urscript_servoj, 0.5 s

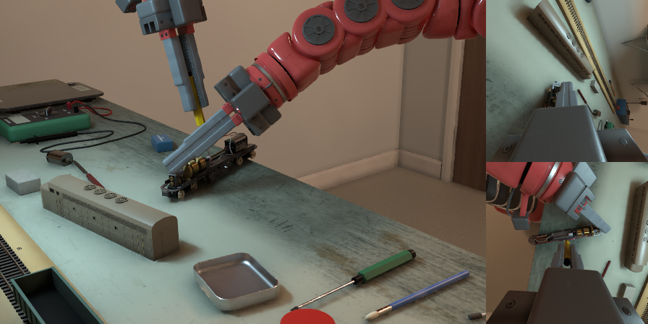R joints 65 31 -33 -6 17 -24 -103, 584 -248 955, -10 23 -97, 99 16 -6, 10. L joints -28 9 -10 15 -47 -13 110, 654 -185 899, 79 -23 -57, 44 -44 78, 0. Torso joints 830. Camera 991 447 1140, -54 -78 -32, -82 58 -3
servoj([1.1311, 0.5410, -0.5822, -0.1085, 0.2975, -0.4208, -1.7995]) # right
rq_move(224) # right
servoj([-0.4930, 0.1547, -0.1671, 0.2570, -0.8271, -0.2182, 1.9223]) # left
rq_move(255) # left
set_torso([0.830])

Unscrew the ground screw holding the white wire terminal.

servoj([1.0919, 0.5604, -0.5709, -0.1304, 0.3598, -0.4024, -1.8288]) # right
rq_move(253) # right
servoj([-0.4910, 0.1553, -0.1683, 0.2568, -0.8232, -0.2199, 1.9158]) # left
set_torso([0.829])
